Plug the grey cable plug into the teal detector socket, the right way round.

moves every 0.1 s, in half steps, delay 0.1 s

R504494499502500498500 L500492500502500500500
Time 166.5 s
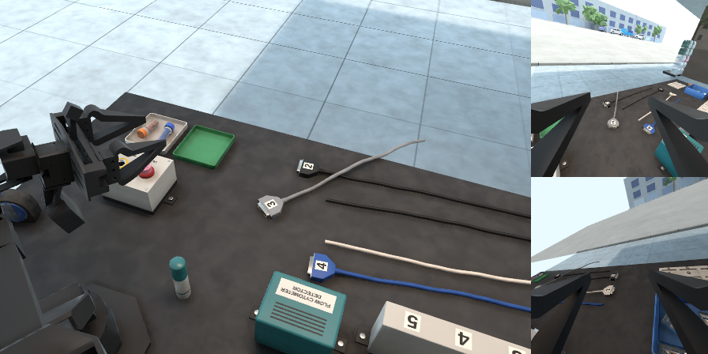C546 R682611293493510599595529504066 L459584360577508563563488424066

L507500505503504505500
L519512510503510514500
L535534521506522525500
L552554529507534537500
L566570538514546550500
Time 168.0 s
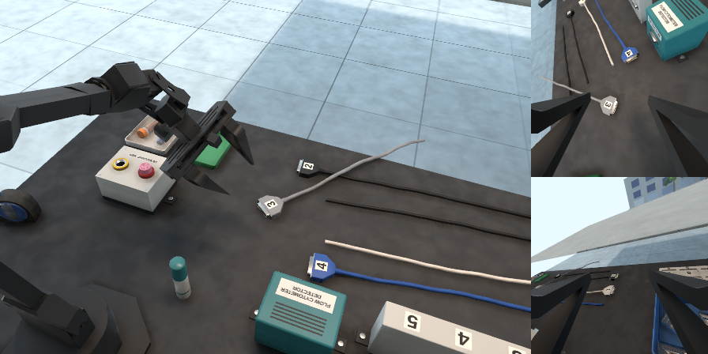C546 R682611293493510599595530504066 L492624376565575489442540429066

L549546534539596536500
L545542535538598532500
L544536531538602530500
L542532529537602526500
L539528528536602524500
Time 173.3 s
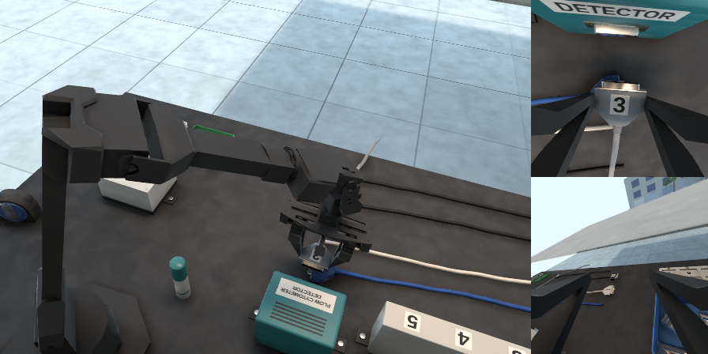C546 R682611293493510599595529504066 L527651348502600498403503526052

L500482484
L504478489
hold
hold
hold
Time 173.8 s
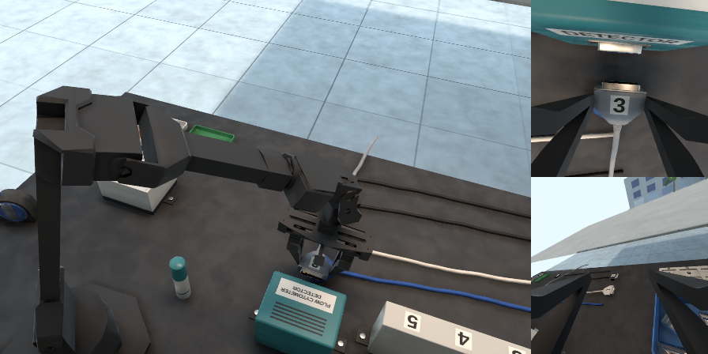C546 R682611293493510599595529504066 L527651345502600498403503525052

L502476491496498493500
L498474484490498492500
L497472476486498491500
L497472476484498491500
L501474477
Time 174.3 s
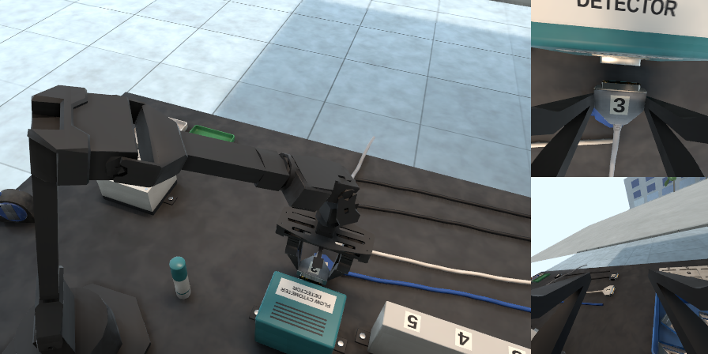C546 R682611293493510599595529504066 L526651342504600491403506524052

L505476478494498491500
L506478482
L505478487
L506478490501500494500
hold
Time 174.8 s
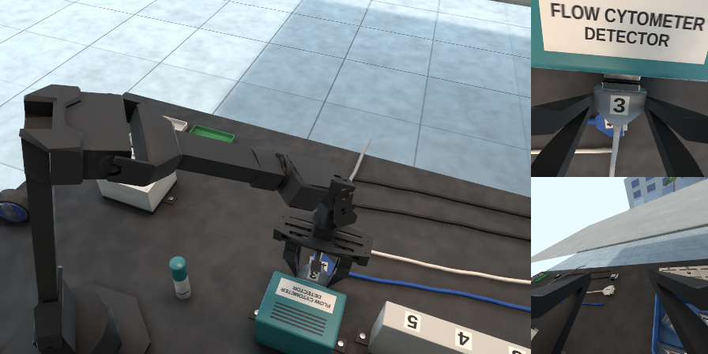C546 R682611293493510599595529504066 L525651339505599488403508523052

hold
L506478499508500492500
L506478501514502491500
L506478501518502490500
L508478498518504490500
hold
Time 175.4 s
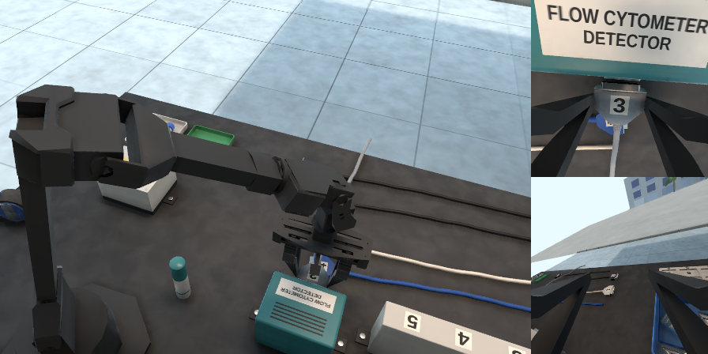C546 R682611293493510599595529504066 L525651339506600494403508523052

hold
hold
L504478501
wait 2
L504480501503498493500
L502482500
L502482498
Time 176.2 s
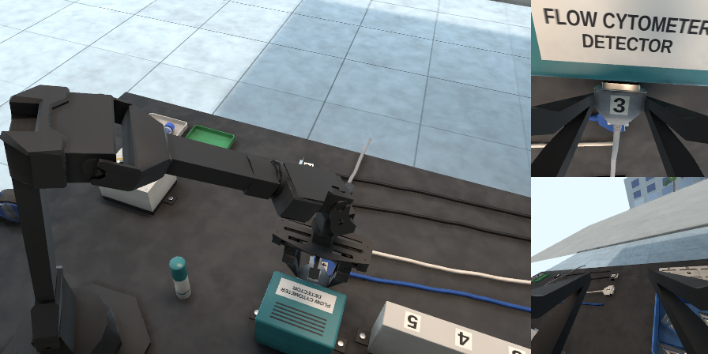C546 R682611293493510599595529504066 L525651339507600497403508524052

L500482492
L501482479501500496500
L501484461500504498500
L494490438494508501500
L490494410491514504500
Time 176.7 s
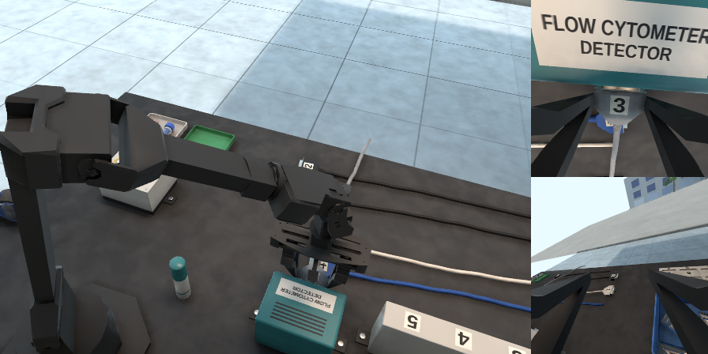C546 R682611293493510599595529504066 L525651338508600497403508523052

L484498385485518507500
L479502363484522512500
L477504362482522512500
L479502373
L507486503501500496500
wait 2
L510486500
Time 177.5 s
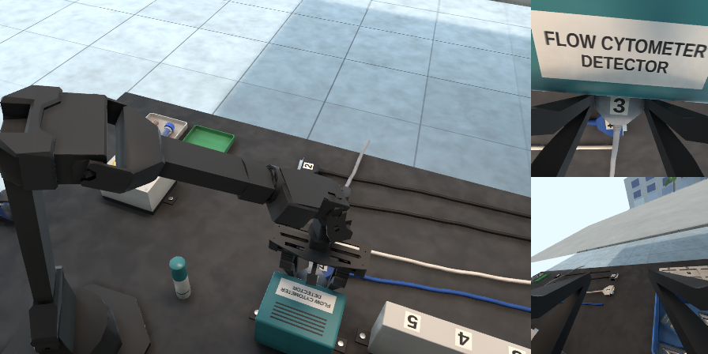C546 R682611293493510599595529504066 L524651337508600497403508523052

hold
hold
L512484509503498493500
L513482520505498493500
L513480522505496493500
hold
L511482514503498493500
L511484504501500496500
L510486500
hold
hold
L510486500501500496514
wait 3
L510480500
L511470502
